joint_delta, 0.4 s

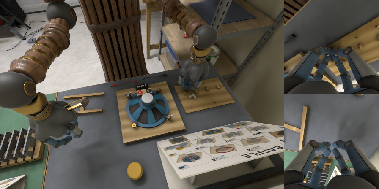R joints 10 8 6 94 -1 -101 24, 585 -381 103, 1 -1 -100, 76 -65 2, 17, tips 0 -18 179, 18 0 179, 0 18 179, -18 0 179. L joints 11 -1 -16 95 -1 -93 -82, 529 201 31, 0 1 -100, -5 100 1, 9, tips 0 14 179, 14 0 178, 0 -15 178, -16 0 178. Torso joints 623. Base. Camera 860 -173 621, -53 18 -83, 39 92 -4

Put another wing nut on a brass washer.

Ri500500500m500501500r500500500 L498502502572501426499491t500496498i494500497m500506497r506500497 B500500500
